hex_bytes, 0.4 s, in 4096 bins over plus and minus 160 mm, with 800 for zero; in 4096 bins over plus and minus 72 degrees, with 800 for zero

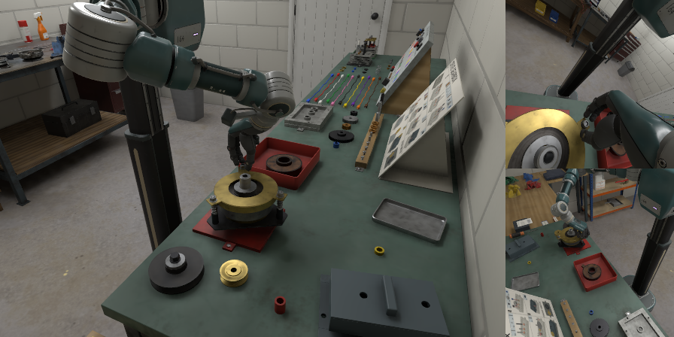R -32 411 729, 1 100 1, -59 0 81, 21, tips 15 29 124, 23 65 125, 6 65 126, -10 40 66, -21 39 59. Base. Camera 534, -1 51 86, 100 2 0

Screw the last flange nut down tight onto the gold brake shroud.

7FB805806802800262C73800800800800800800800800800800800800800800800800800800
